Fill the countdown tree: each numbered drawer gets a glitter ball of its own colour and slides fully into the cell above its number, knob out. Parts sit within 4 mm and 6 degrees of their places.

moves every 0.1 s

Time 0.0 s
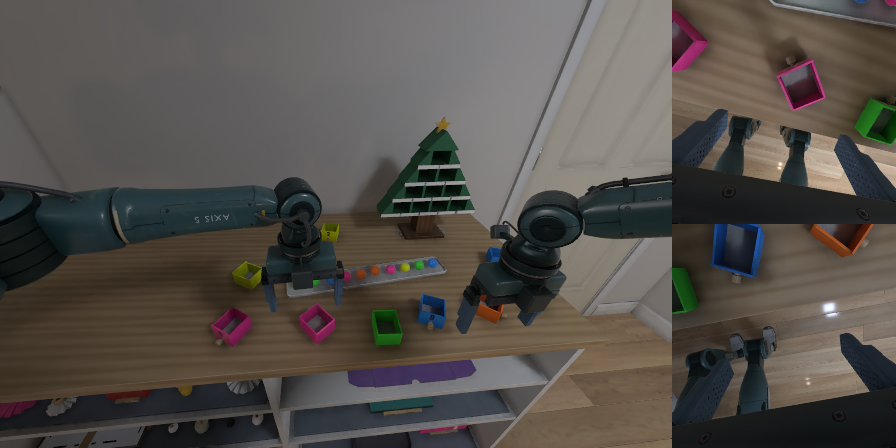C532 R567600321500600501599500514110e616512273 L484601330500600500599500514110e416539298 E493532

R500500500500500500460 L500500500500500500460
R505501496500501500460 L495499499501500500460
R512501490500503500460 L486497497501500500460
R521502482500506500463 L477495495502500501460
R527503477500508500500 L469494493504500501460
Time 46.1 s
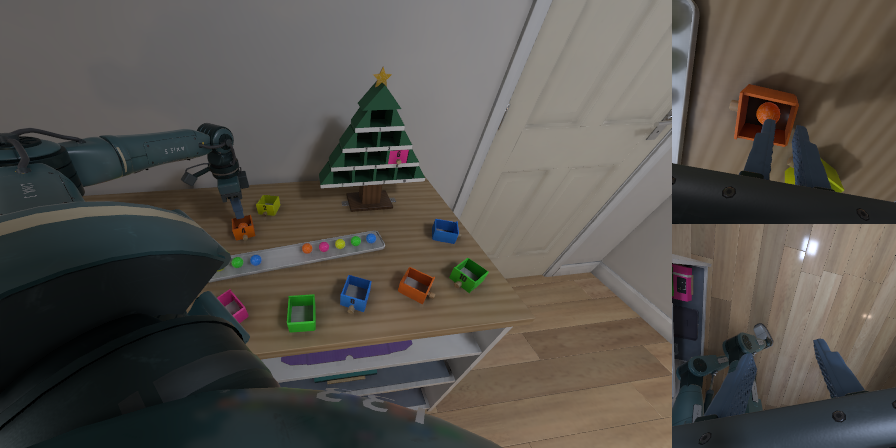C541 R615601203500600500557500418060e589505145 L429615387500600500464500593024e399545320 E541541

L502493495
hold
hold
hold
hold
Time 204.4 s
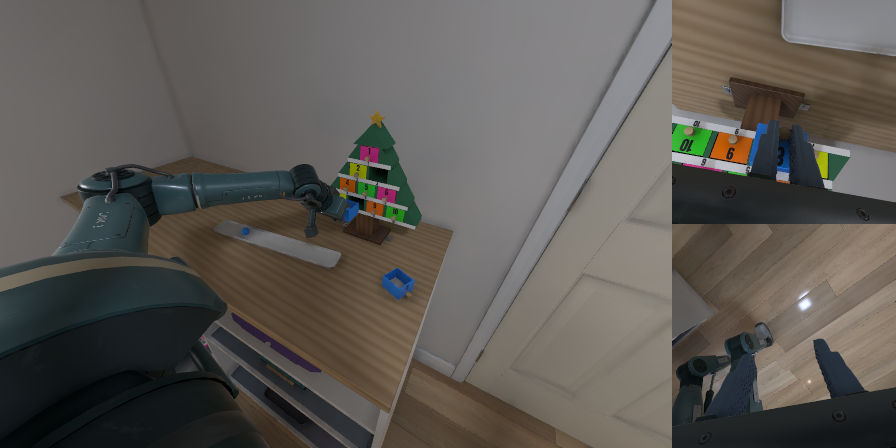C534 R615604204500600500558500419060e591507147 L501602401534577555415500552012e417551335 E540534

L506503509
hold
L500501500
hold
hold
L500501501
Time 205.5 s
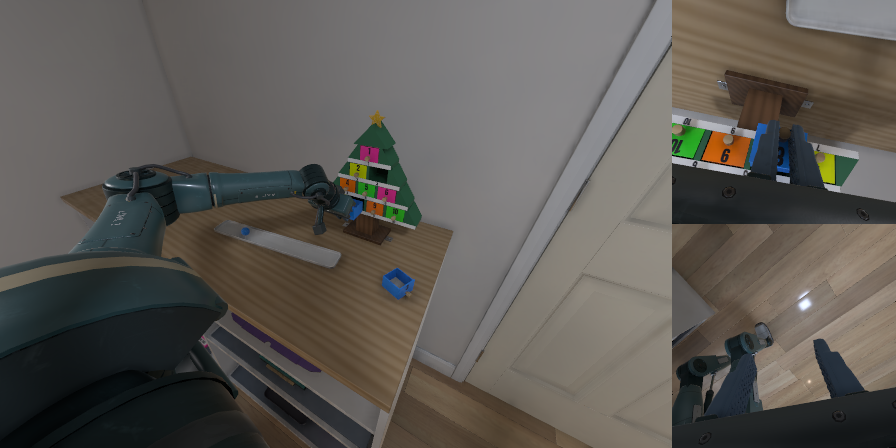C534 R615604204500600500558500419060e591507147 L504604406533577555414500551012e422552337 E540534

L503501505
L503500505
L502499504
L502499503
hold
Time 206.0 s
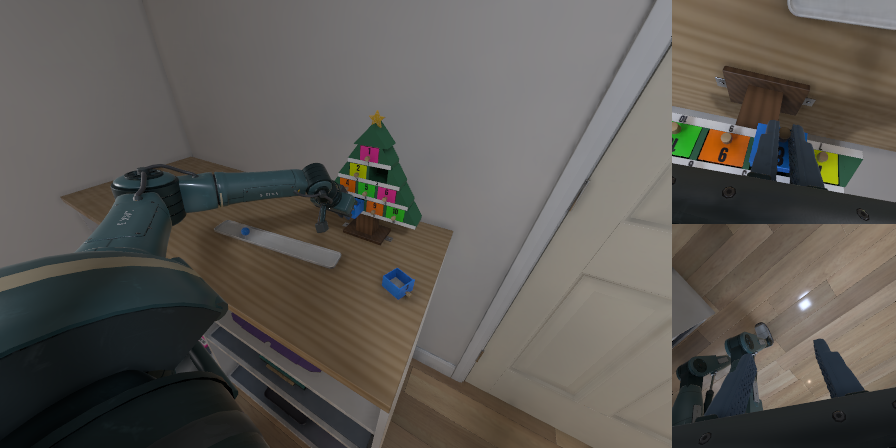C534 R615604204500600500558500419060e591507147 L505604408533577555414500551012e424553338 E540534

hold
hold
L502500503
L504500507
L508500513
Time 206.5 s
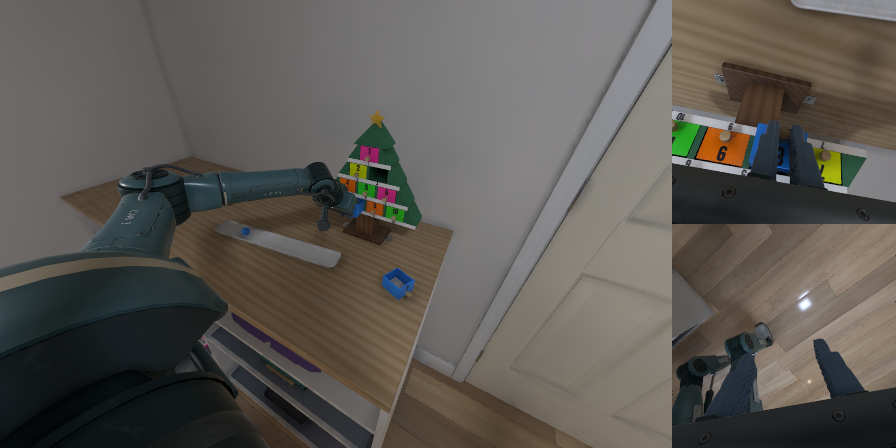C534 R615604204500600500558500419060e591507147 L507604410533577555414500551012e425553339 E540534

L511500517
L512500518501500500500
L511500517501500500510
L509500515500499500508
L507500512
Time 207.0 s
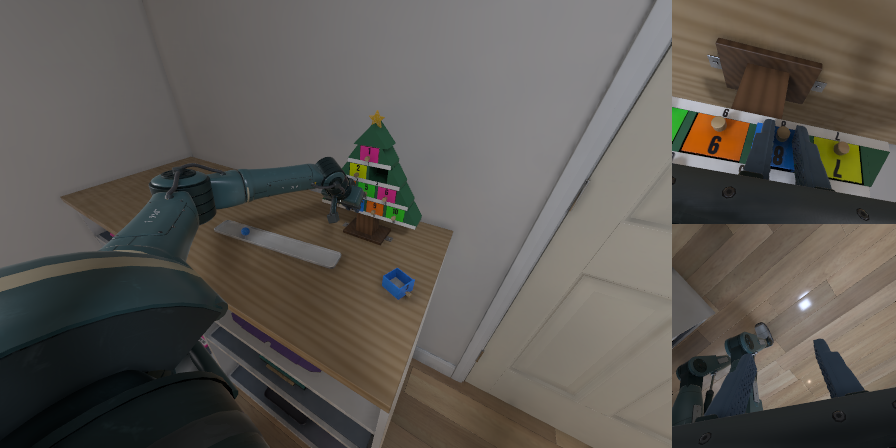C534 R615604204500600500558500419060e591507147 L512605419532577555414500551020e434554342 E540534

L505500508
L503500504
L502500503
hold
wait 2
L498499497
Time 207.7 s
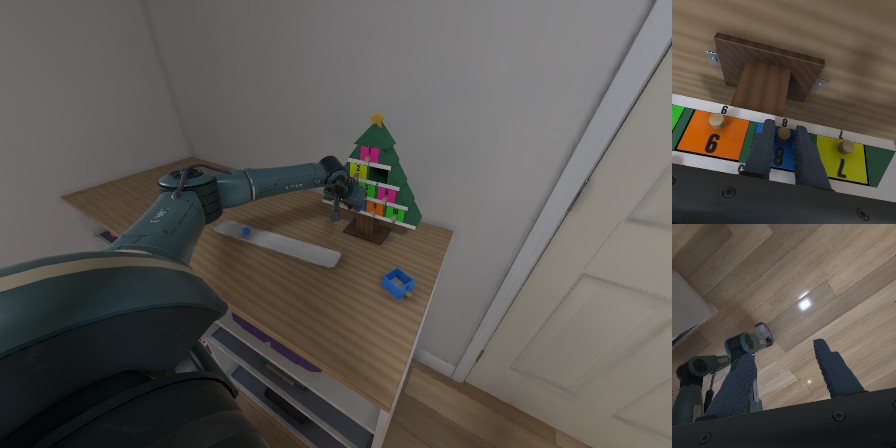C534 R615604204500600500558500419060e591507147 L513605421532577555414500550020e437554343 E540534

L492500491
L480502486499498501500
L469502485498496501500
L454504491495492502500
L443506498493489503518
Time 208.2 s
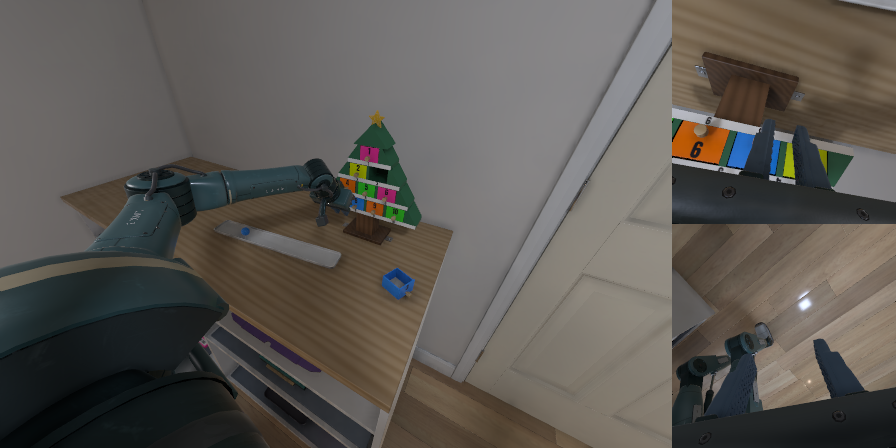C534 R615604204500600500558500419060e591507147 L500605415528579555411500545020e425553339 E540534

L436506502491487504500e474493487
L434506502490486504500e476491487
L432506502490485503500
L433506502490486503500
L433506502490486502500
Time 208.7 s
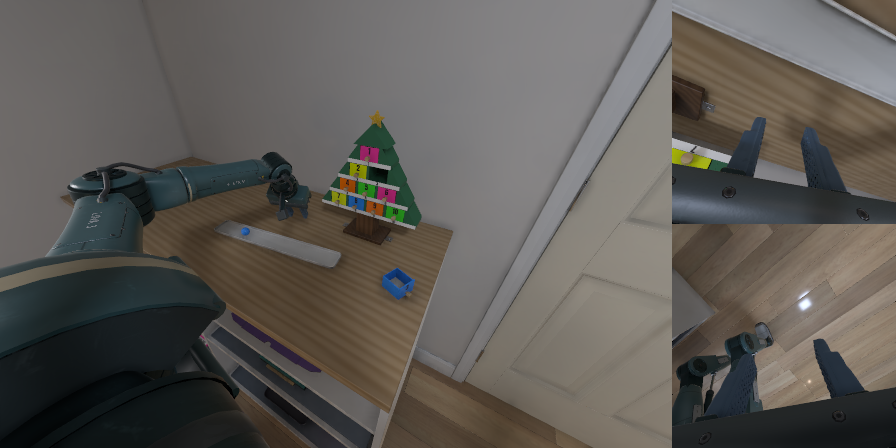C534 R615604204500600500558500419060e591507147 L465609416510589545402500521038e413550332 E540534

L433507502490486502500
L434507502490486501500
L437508502491486501500
L443513503492488501500
L453518504493490500500
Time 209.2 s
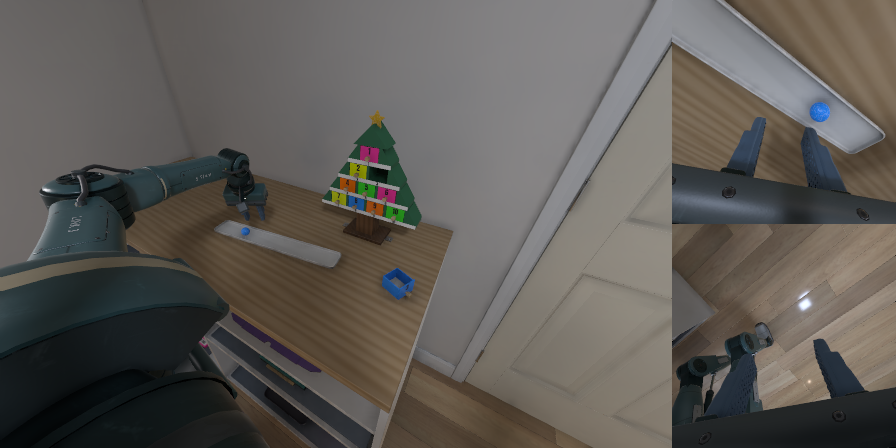C534 R615604204500600500558500419060e591507147 L431613417499595530400500496038e409550329 E540534

L469516505495493500500
L483511503
L495505501499499500500
L498502500
hold
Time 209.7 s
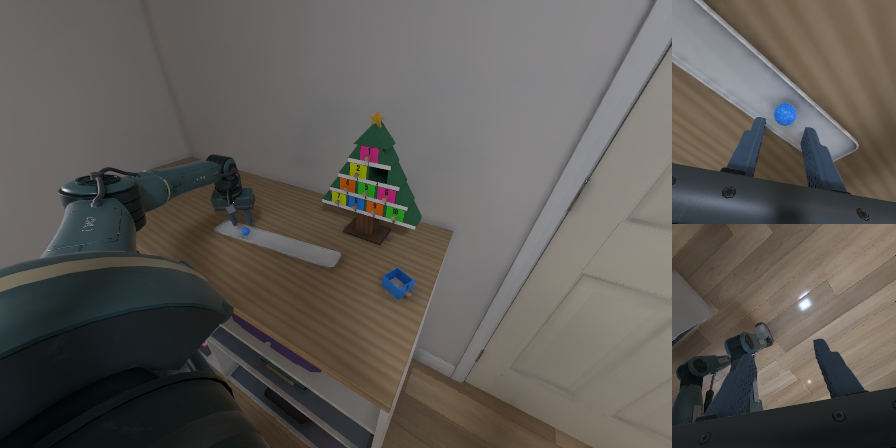C534 R615604204500600500558500419060e591507147 L421618418498597525401500489038e412552331 E540534

hold
L500508502
L500516503
L500522504
L500523505
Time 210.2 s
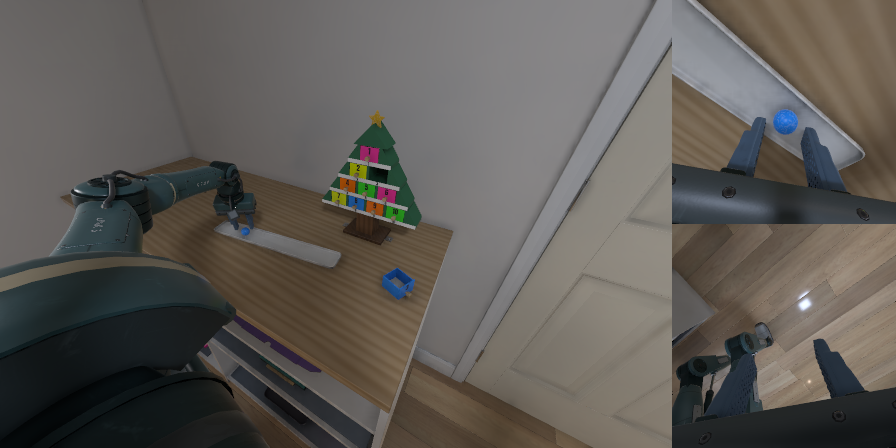C534 R615604204500600500558500419060e591507147 L421624419497597525401500489038e414554332 E540534

L500518504
L500511503
hold
hold
L500500500500500500497
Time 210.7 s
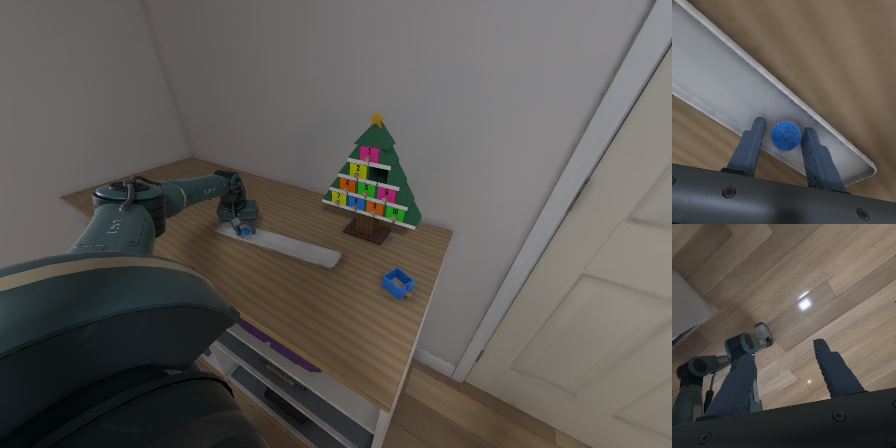C534 R615604204500600500558500419060e591507147 L421630420497597525401500489038e417556334 E540534

hold
L500500500500500500497
hold
L500500500500500500497
hold
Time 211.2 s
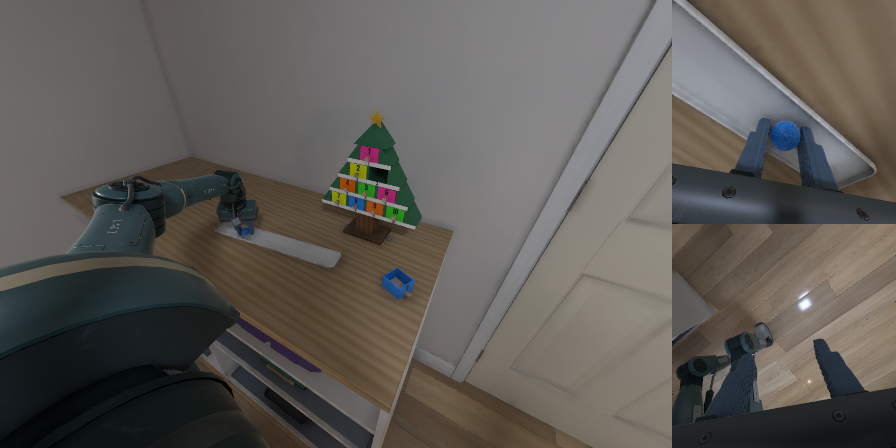C534 R615604204500600500558500419060e591507147 L421630420497597525401500489029e417556334 E540534

L500500500500500500497
hold
L500500500500500500497
hold
L500500500500500500497
hold
L500500500500500500497
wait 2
L500492498
L502484495
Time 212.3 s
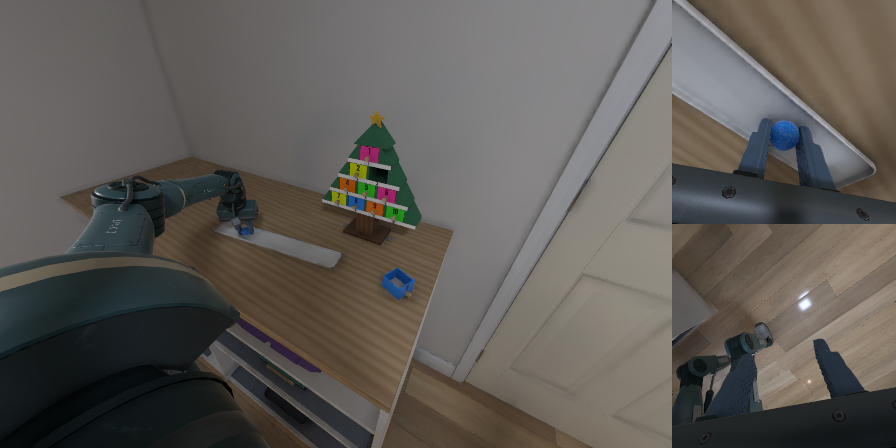C534 R615604204500600500558500419060e591507147 L421628420497597525401500489026e416555333 E540534

L510479490499502500500
L522479485499506500500
L539485479499510500500
L554491474499514500500
L562494471498516500500
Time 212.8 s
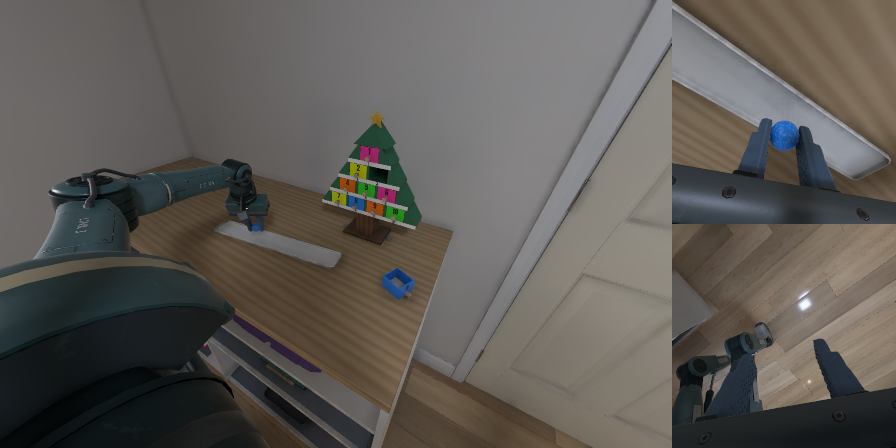C534 R615604204500600500558500419060e591507147 L437620411501597524400500503026e409551329 E540534

L564495470498516500500
L565495469498517500500e507497507
L564495469498517501500
L565494469498517501500
L564495469497516500500
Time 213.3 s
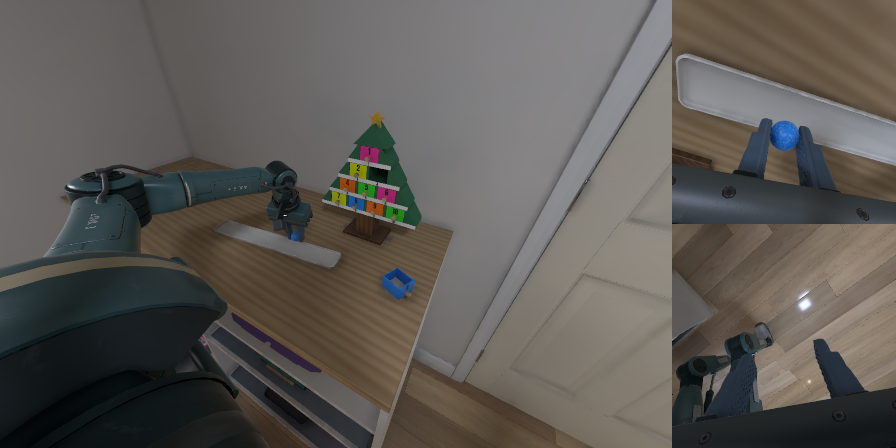C534 R615604204500600500558500419060e591507147 L472617394506598520406499534026e414551333 E540534

L564495470497516500500
L565494469498517501500
L565494469499517501500
L565494469499517501500e542500517
L565495469498517501500e544497515
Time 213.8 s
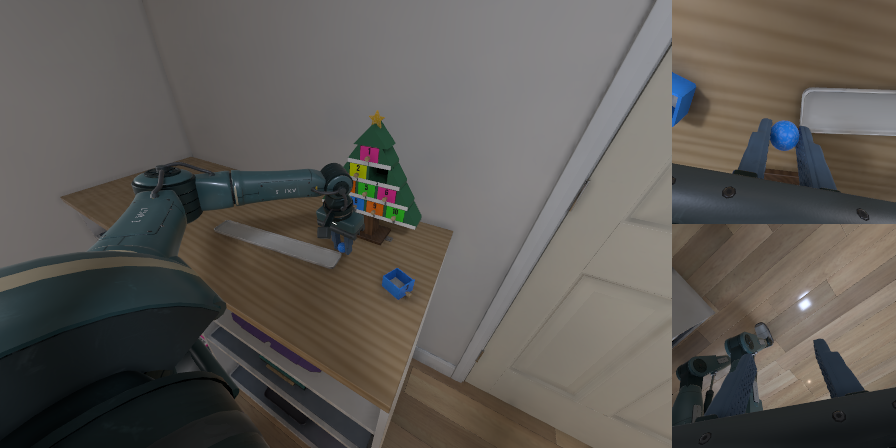C534 R615604204500600500558500419060e591507147 L506614378509599514420499561026e432553342 E540534

L564495469498517501500
L560496471498516501500
L553498474499514501500
L539503481499510500500
L524506489500506500500
